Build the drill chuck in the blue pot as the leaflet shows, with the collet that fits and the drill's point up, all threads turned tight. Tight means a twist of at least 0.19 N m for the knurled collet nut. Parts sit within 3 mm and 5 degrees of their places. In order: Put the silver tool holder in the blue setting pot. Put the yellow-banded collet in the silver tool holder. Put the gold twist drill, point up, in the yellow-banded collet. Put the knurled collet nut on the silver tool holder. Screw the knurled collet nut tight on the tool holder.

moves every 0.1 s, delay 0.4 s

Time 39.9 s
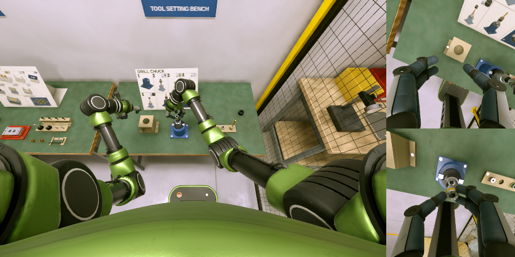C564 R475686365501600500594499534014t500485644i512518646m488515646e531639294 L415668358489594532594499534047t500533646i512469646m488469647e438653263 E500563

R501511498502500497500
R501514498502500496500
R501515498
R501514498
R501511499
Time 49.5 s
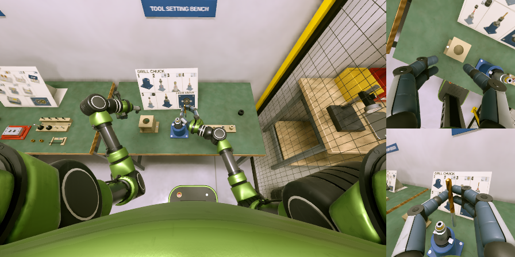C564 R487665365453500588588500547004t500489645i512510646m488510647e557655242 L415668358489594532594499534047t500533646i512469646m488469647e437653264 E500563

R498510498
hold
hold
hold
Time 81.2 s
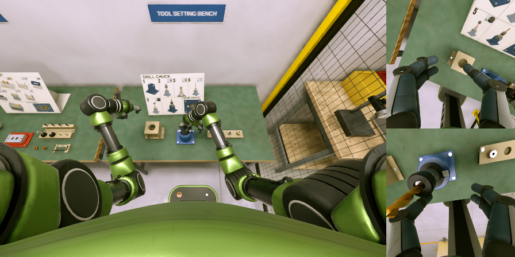C564 R496694348500600499600500493075t500455645i512547647m488547647e547652268 L415668359489594533594500534047t500533646i512469646m488469647e437653264 E500563

R518499513t500505500
R523498506t500506501
R525500499t500508501
R525500490t500510501
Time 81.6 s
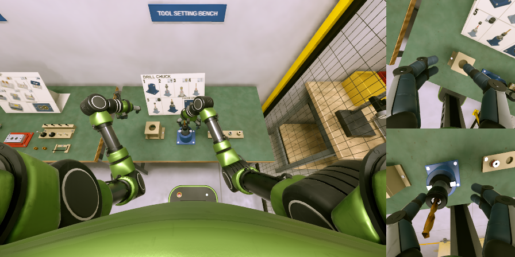C564 R495695355500600500600500492085t500445645i512547647m488547647e545650273 L415668358489594532594500534047t500533646i512469646m488469647e438653263 E500563

R521501482t500511501
R514501474t500511500
R505501468t500508500
R495500469
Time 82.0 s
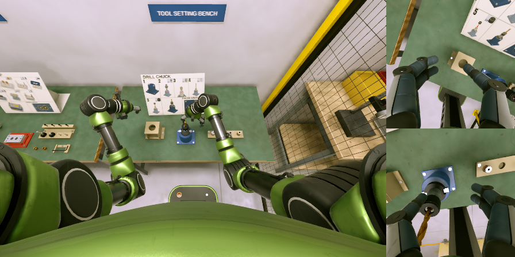C564 R501694359500600501600500491085t500445645i512547647m488547647e546650275 L415668358489594532594499534047t500533646i512469646m488469647e438653263 E500563

R486500475t500498500
R480500485t500496500
R476501494t500494500
R476501503t500492500
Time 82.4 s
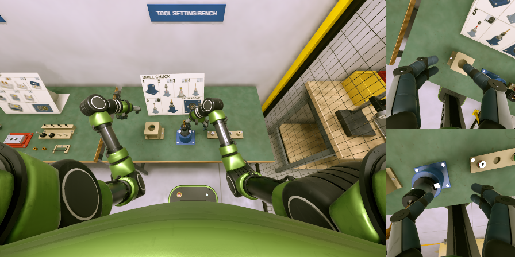C564 R505694352500600500600500491071t500459646i512547647m488547647e548652269 L415668357489594532594500534047t500533646i512469646m488469647e437653262 E500563

R478501511t500490500
R483500518t500489500
R490499525t500490500
R498499528t500494500
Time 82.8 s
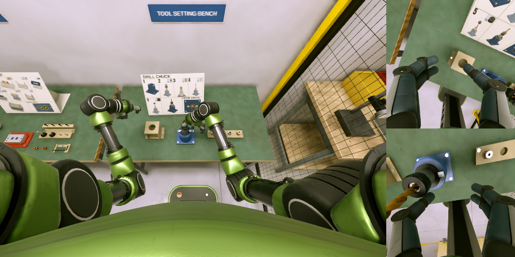C564 R499694348500600500600500492069t500460645i512547647m488547647e548653267 L415668359489594532594500534047t500533646i512469646m488469647e437653264 E500563

R507500525
R515499519t500503500
R521498514t500504500
R525498513t500506500
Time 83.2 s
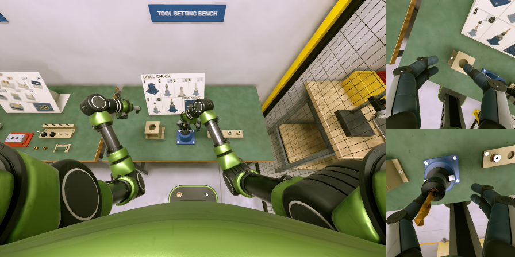C564 R494695353500600500600500493083t500446645i512547647m488547647e546651272 L415668359489594533594499534047t500533646i512469646m488469647e438653265 E500563

R523499514t500508500
R501500511t500509500
R475500504
R457501486t500501501
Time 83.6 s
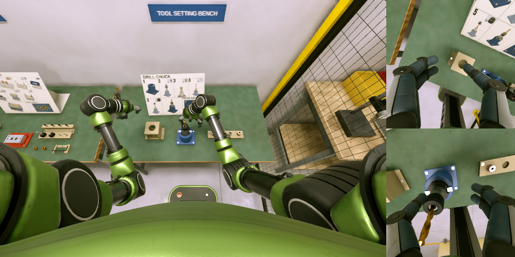C564 R498694358500600500600500492085t500445645i512547647m488547647e545650275 L415668358489594532594500534047t500533646i512469646m488469647e438653263 E500563

R456501470
R469500470
R484499479
hold
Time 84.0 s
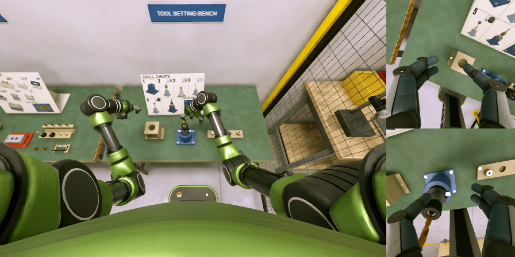C564 R497695362500600500600500492076t500453645i512547647m488547647e544649279 L415668358489594532594500534047t500533646i512469646m488469647e437653263 E500563

hold
hold
R501500500
hold
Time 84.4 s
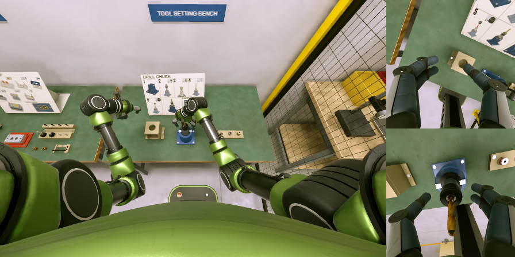C564 R487695354500600500600500492077t500452646i512547647m488547647e543650275 L415668358489594532594499534047t500533646i512469646m488469647e438653263 E500563

R501499499501499500500t500503500i500496500m500496500
R501499498501494500500t500511500i500488500m500488500
R501499498502488501500m500488500
R501500499503483501500t500511500i500488500m500488500
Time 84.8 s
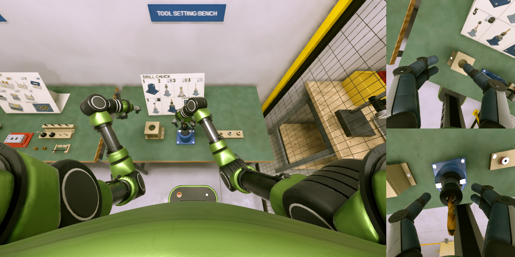C564 R487695354500600500600500492077t500452646i512547647m488547647e542650275 L415668358489594532594500534047t500533646i512469646m488469647e438653263 E500563

R501500499504481502500t500512500i500488500m500488500
R501500499504481502500t500513500i500488500m500488500
R501499499503481502500t500513500i500488500m500488500
R501499498503481502500t500507498i500494499m500495499
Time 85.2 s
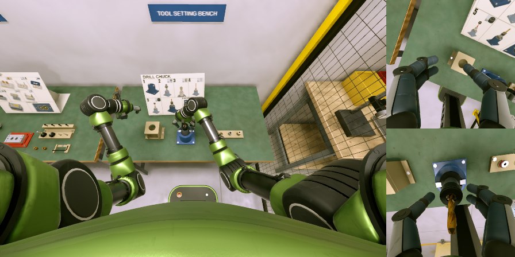C564 R487695354500600502600500500058t500462646i512537647m488537647e542650275 L415668358489594532594500534047t500533646i512469646m488469647e438653263 E500563

R501499498504480501500t500515494i500488496m500489496
R501500498504480501500t500523490i500482494m500482494
R501499498504480501500t500524490i500481494m500482494
R502499499503481502500t500525490i500480493m500480494
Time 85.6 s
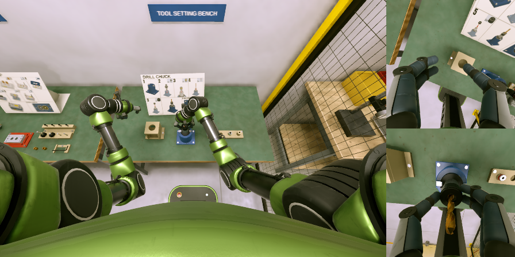C564 R487695354497600505598502521035t500473647i512526647m488526647e542649276 L415668358489594532594500534047t500533646i512469646m488469647e438653263 E500563

R502499499503481502500
R502499499503481502500i500479493
R502499499504481502500
R502499499504481502500
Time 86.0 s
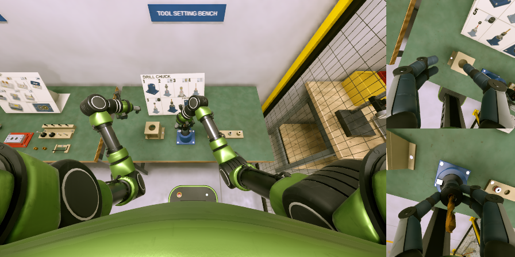C564 R487695354494599509591501542032t500475645i512525647m488525646e542649277 L415668358489594532594500534047t500533646i512469646m488469647e438653263 E500563

R502499499503481502500
R502499499502486501500
hold
hold
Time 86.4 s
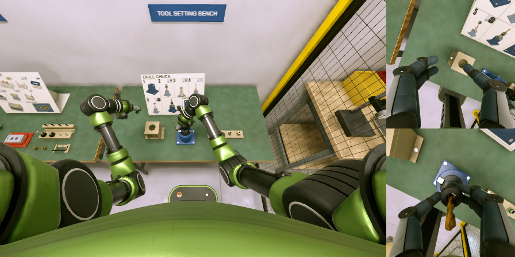C564 R487695354491599511580501560032t500475645i512525647m488525646e542648279 L415668358489594532594500534047t500533646i512469646m488469647e438653263 E500563

hold
R501499499500503500500
R501499499500506500500
R501499499501511500500
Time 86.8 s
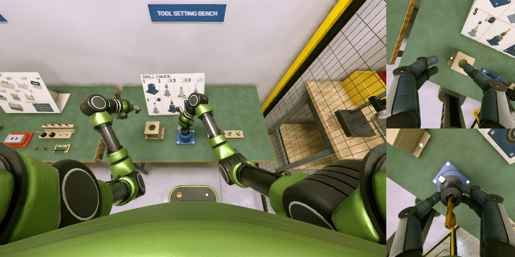C564 R487695354488599512570500571032t500475645i512525647m488525646e541648280 L415668358489594532594500534047t500533646i512469646m488469647e438653263 E500563

R501499499501515501500
R501499499501519501500
R501499499500522501500
R501499499500524500500
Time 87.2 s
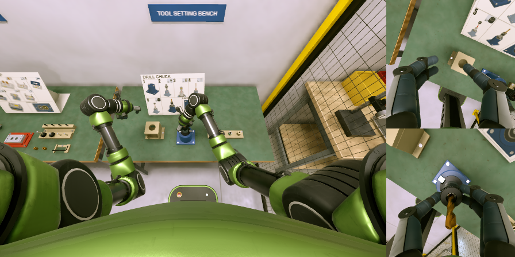C564 R487695353489599512572500569032t500475645i512525647m488525646e541648280 L415668358489594532594500534047t500533646i512469646m488469647e438653263 E500563

R501499499501524500500
R500499499501525500500
R500499499501525500500
R501499499501525500500
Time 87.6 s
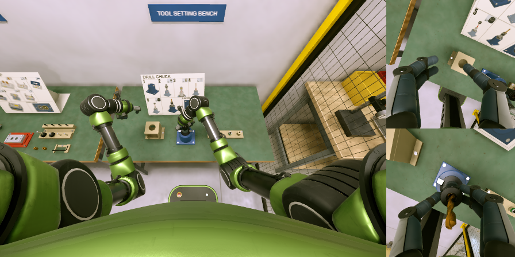C564 R487695354491599514585500552032t500475645i512525647m488525646e543649277 L415668358489594532594500534047t500533646i512469646m488469647e438653263 E500563

R501499499501525500500
R501499499501524500500
R500499499501524500500
R501499499501525500500
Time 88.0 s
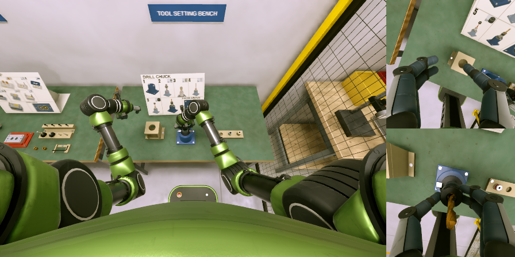C564 R487695354496599516596500527032t500475645i512525647m488525646e544651272 L415668358489594532594500534047t500533646i512469646m488469647e438653263 E500563

R501499499501525500500
R501499500501525500500
R501499500501524500500
R501499500501523500500
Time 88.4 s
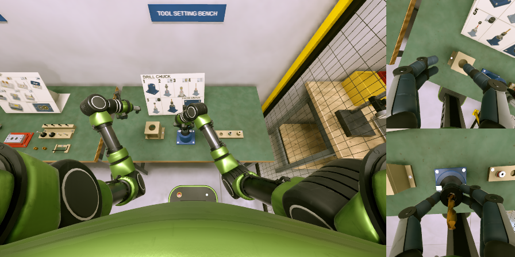C564 R487695354501599517600499500032t500475645i512525647m488525646e545652269 L415668358489594532594500534047t500533646i512469646m488469647e438653263 E500563

R501499499501521500500
R501499499501516500500
R501499499501512500500
hold
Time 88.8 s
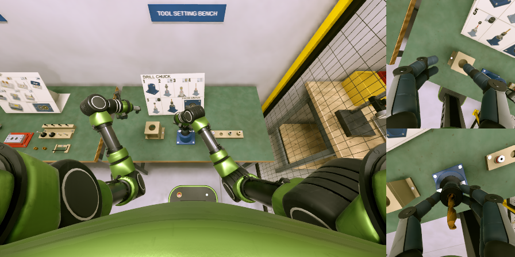C564 R487695354505599516596500472032t500475645i512525647m488525646e545652266 L415668358489594532594500534047t500533646i512469646m488469647e438653263 E500563

hold
hold
hold
R501499499500502500500
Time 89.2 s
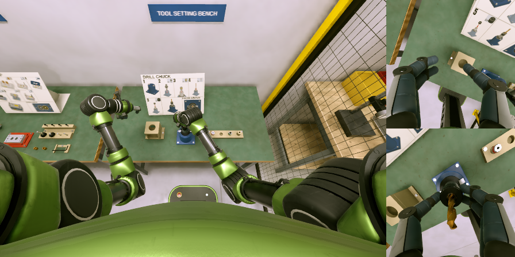C564 R487695354508598515590500456032t500475645i512525647m488525646e545652265 L415668358489594532594500534047t500533646i512469646m488469647e438653263 E500563

R501499499500504500500t500523491i500479492m500480493
R501499499500507500500
R501499499501509500500
R501499499501510500500
R501499499501508500500
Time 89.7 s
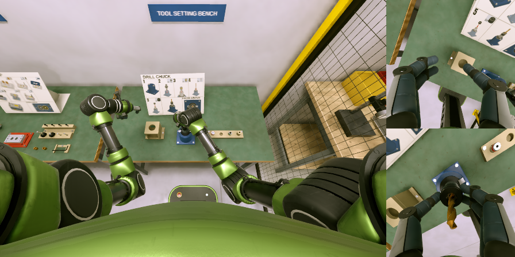C564 R487695354508598515588500453032t500475645i512525647m488525646e544652265 L415668358489594532594500534047t500533646i512469646m488469647e438653263 E500563

hold
hold
hold
R501499499500501500500
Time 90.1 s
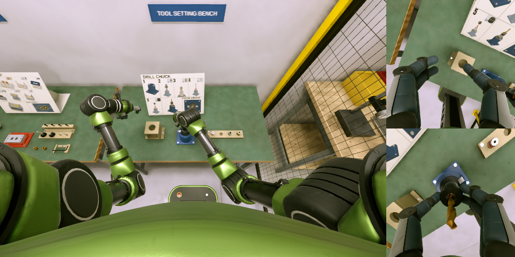C564 R487695354509598515584500445032t500475645i512525647m488525646e544652265 L415668358489594532594500534047t500533646i512469646m488469647e438653263 E500563

hold
hold
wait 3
R502499499
hold
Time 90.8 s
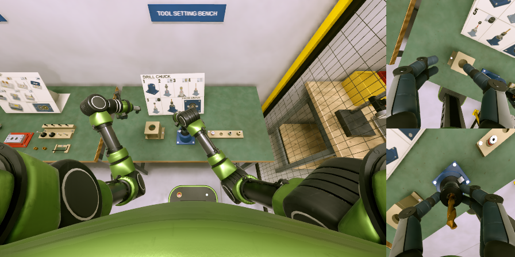C564 R487695354510599514582500443032t500475645i512525647m488525646e544652265 L415668358489594532594500534047t500533646i512469646m488469647e438653263 E500563

hold
Rt500512497i500489497m500490498
Rt500501500i500500501m500500501
Rt500499500i500502500m500501500
Rt500498500i500503500m500502500
Rt500497499i500504499m500503499
Rm500503500
Rt500498500
Ri500502500
R501499499500499500500t500499501i500501500m500501500
R501499499500496500500m500501500
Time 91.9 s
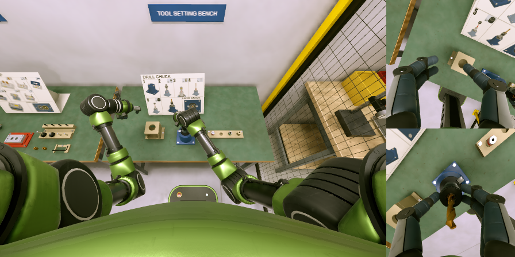C564 R487695354510598514582500443040t500471645i512528647m488528646e544652265 L415668358489594532594500534047t500533646i512469646m488469647e438653263 E500563

R501499499500491500500t500499500
R501499498500486500500t500499500m500501500
R501499498500482500500
R501499498500478500500
R502499499500476500500
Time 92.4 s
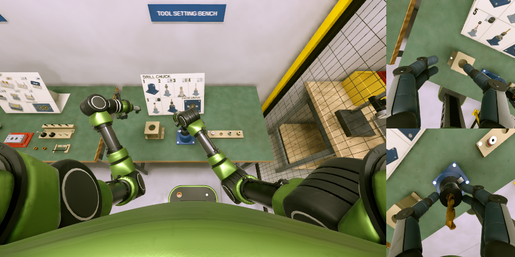C564 R487695354510598514583500444043t500469645i512530647m488529646e544652265 L415668358489594532594500534047t500533646i512469646m488469647e438653263 E500563

R501499499500474501500
R501500499500475501500
R501500499500477501500
R501499498500481500500
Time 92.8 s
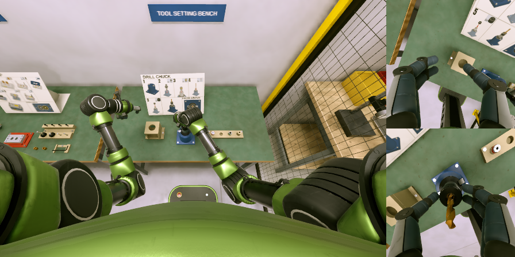C564 R487695354508598516591500459044t500469645i512530647m488530646e545653265 L415668358489594532594500534047t500533646i512469646m488469647e438653263 E500563

R502499499500486500500
R501499499499491500500
hold
hold
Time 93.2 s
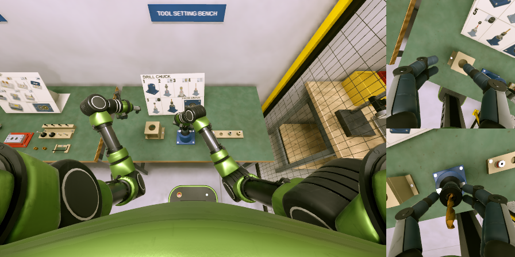C564 R487695354502598518599500486044t500469645i512530647m488530646e545652266 L415668358489594532594500534047t500533646i512469646m488469647e438653263 E500563

R501499499500499500500
hold
hold
Rt500504500i500496500m500496500
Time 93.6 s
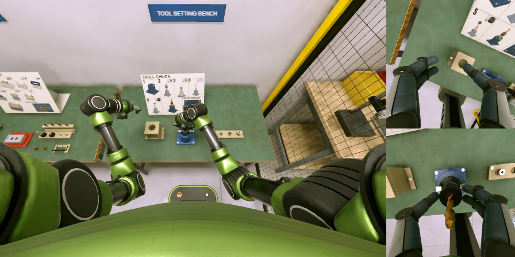C564 R487695354500598517600500499044t500469645i512530647m488530646e545652268 L415668358489594532594500534047t500533646i512469646m488469647e438653263 E500563

Rt500508500i500493500m500493500
Rt500506499i500495499m500495499
Rt500514495i500489497m500490497
Rt500522491i500484495m500484495
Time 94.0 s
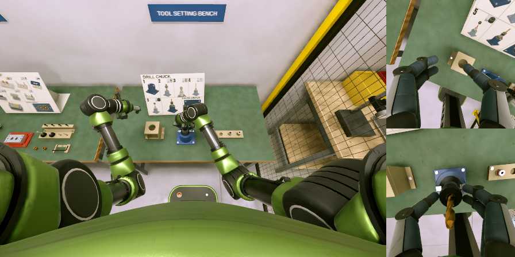C564 R487695354500598517600500500044t500469645i512530647m488530646e545652268 L415668358489594532594500534047t500533646i512469646m488469647e438653263 E500563

Rt500523491i500483495m500483495
Rt500524491i500482494m500481494
hold
hold
hold
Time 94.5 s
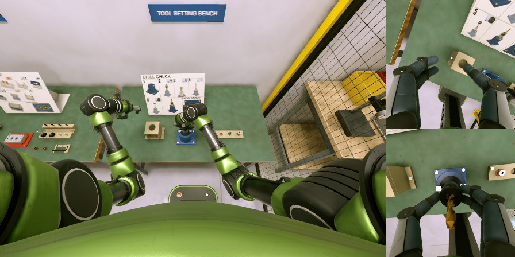C564 R487695354500599517600500500033t500474644i512525646m488525646e545652268 L415668358489594532594500534047t500533646i512469646m488469647e438653263 E500563

R501498498500501501500
R501498498500503501500
R501498499501506501500
R501498499501510500500
R501498499501514500500
R501499499500517500500
R501499499500518501500
R501498499500516501500
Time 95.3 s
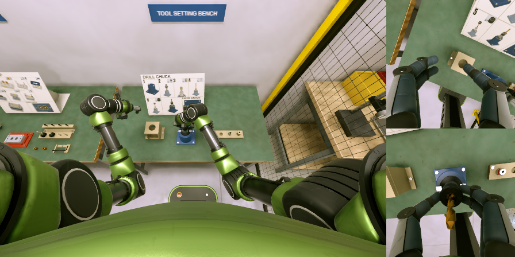C564 R487695354500599517600500498033t500474644i512524646m488525646e545652267 L415668358489594532594500534047t500533646i512469646m488469647e438653263 E500563

R501498499501513501500
R501498499501508500500
hold
hold
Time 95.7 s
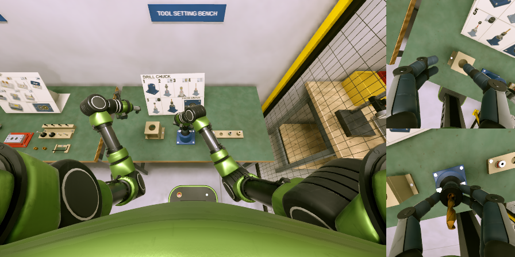C564 R487695354503598517598500482033t500474644i512524646m488525646e545652266 L415668358489594532594500534047t500533646i512469646m488469647e438653263 E500563

hold
hold
hold
hold
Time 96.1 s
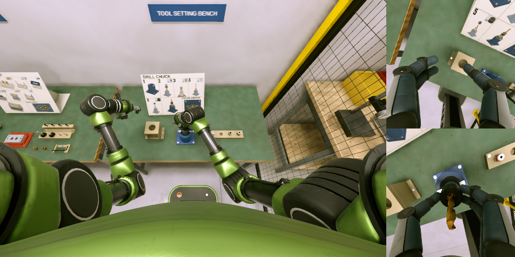C564 R487695354505598517596500472033t500474644i512524646m488525646e545652265 L415668358489594532594500534047t500533646i512469646m488469647e438653263 E500563

R502498498
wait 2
R501498498500503500500
R501498498500505500500
R501498498500508500500
R501498498500510501500
R501498498500510501500
R501498498500509501500
R501498498500506500500
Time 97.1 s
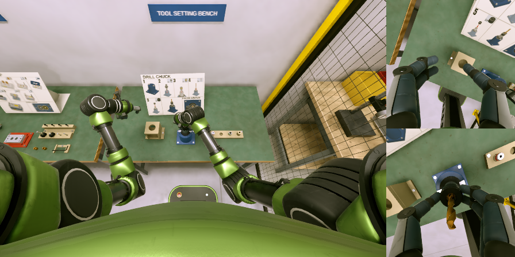C564 R487695354505598517595500470033t500474644i512524646m488525646e545653265 L415668358489594532594500534047t500533646i512469646m488469647e438653263 E500563

hold
hold
hold
R501498497500503500500
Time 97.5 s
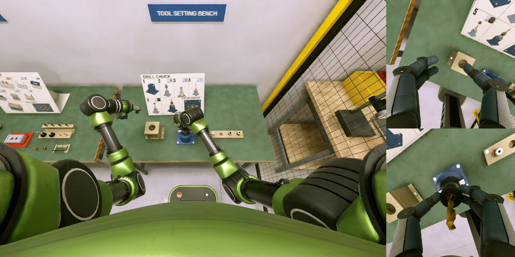C564 R487695354506598516592500461032t500475644i512524646m488525646e545653264 L415668358489594532594500534047t500533646i512469646m488469647e438653263 E500563

R501498497500505500500
R501498497500508500500
R500498497500510500500
R500498497500510500500
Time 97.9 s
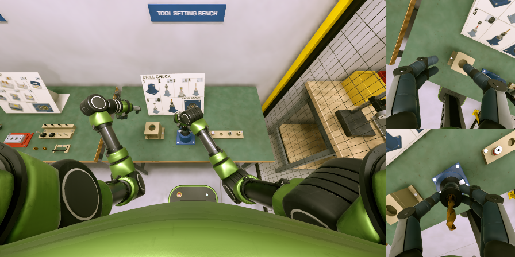C564 R487695354507598516591500459032t500475644i512523646m488525646e545653264 L415668358489594532594500534047t500533646i512469646m488469647e438653263 E500563

R500498497500509500500
hold
hold
hold
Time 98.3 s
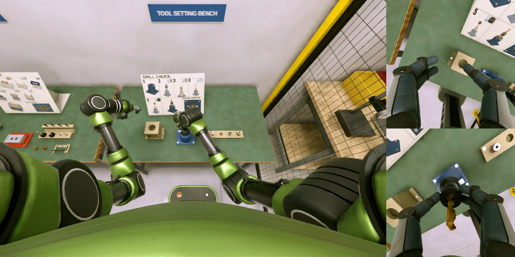C564 R487695354508598515588500453032t500475644i512523646m488525646e545653264 L415668358489594532594500534047t500533646i512469646m488469647e438653263 E500563

hold
R501498497500503500500
R501498497500504500500
R501498497500505500500
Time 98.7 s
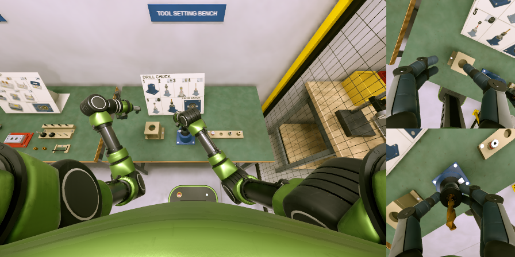C564 R487695354509598515585500448032t500475644i512523646m488525646e544653264 L415668358489594532594500534047t500533646i512469646m488469647e438653263 E500563

hold
R500498497500504500500
hold
Rt500523492m500480493
hold
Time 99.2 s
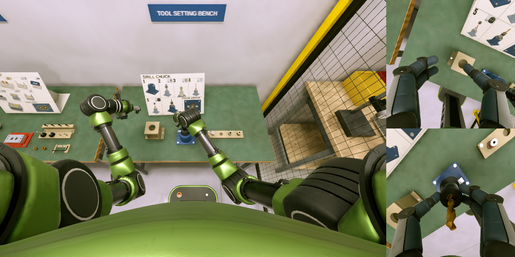C564 R487695354509598515584500446032t500475644i512523646m488525646e544653264 L415668358489594532594500534047t500533646i512469646m488469647e438653263 E500563

hold
R500498497500503500500
R500498497500505500500
R500498497500508500500
R500498498500510500500
R501498498500510500500
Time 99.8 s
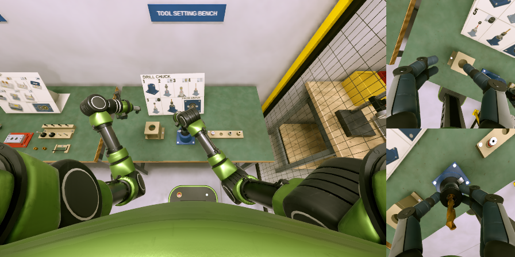C564 R487695354510598515583500444032t500475644i512523646m488525646e544653264 L415668358489594532594500534047t500533646i512469646m488469647e438653263 E500563

R501498498500509500500
hold
hold
hold
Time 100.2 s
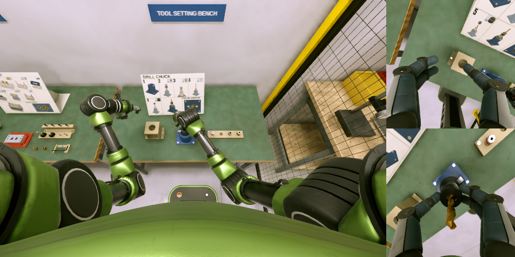C564 R487695354511598514579500438032t500475644i512523646m488525646e544652264 L415668358489594532594500534047t500533646i512469646m488469647e438653263 E500563

hold
Rt500517495i500487496m500485496
Rt500506499i500496499m500495499
Rt500499500i500501500m500501500
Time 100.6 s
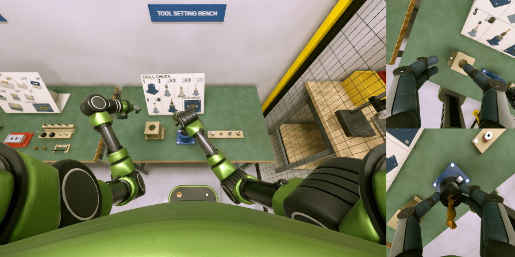C564 R487695354512598513575500434032t500474644i512523646m488525646e544652264 L415668358489594532594500534047t500533646i512469646m488469647e438653263 E500563

Rt500498500i500502500m500502500
Rt500497500i500503500m500503500
Rt500497500i500504500m500504500
Rt500493500i500509500m500507500
hold
Rm500505500
Rt500498501
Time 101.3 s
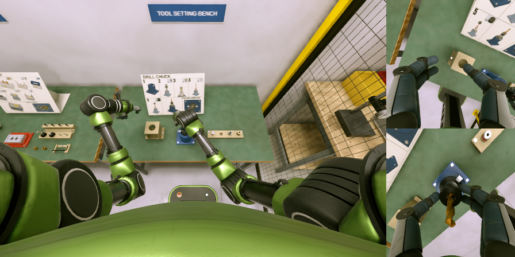C564 R487695354512598513575500433038t500471645i512526646m488527646e544652265 L415668358489594532594500534047t500533646i512469646m488469647e438653263 E500563

R501498499
R501493499
R501485499501499500500
R501474498503497498500
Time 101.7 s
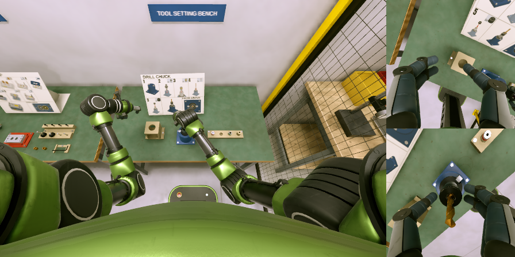C564 R487695354512598513574500433052t500465645i512534646m488534646e543652265 L415668358489594532594500534047t500533646i512469646m488469647e438653263 E500563

R500465498505496497500
R500453498508493494500
R502446498509491493500
R517454499509487493500
